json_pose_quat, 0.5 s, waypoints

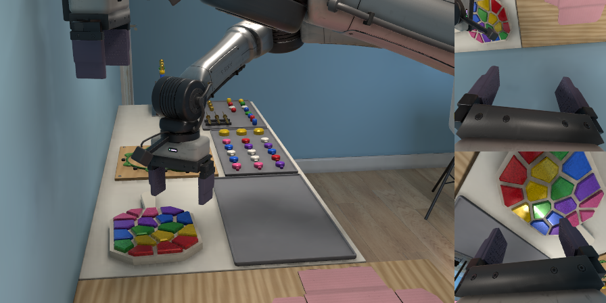R 556 -83 945, 1 -1 -100, 96 -29 1, 88. L 614 120 1211, 0 0 -100, 0 100 0, 94. Base. Camera 333 907 1345, 13 -94 -31, -99 -14 0
{"right": {"position": [0.556, -0.083, 0.945], "rotation": [0.005, 0.803, 0.596, 0.001], "gripper": 0.088}, "left": {"position": [0.614, 0.120, 1.211], "rotation": [0.000, 0.000, 1.000, 0.000], "gripper": 0.094}, "base": [0.000, 0.000, 0.000]}

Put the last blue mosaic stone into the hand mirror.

{"right": {"position": [0.499, -0.032, 0.998], "rotation": [0.002, 0.446, 0.895, -0.002], "gripper": 0.094}}
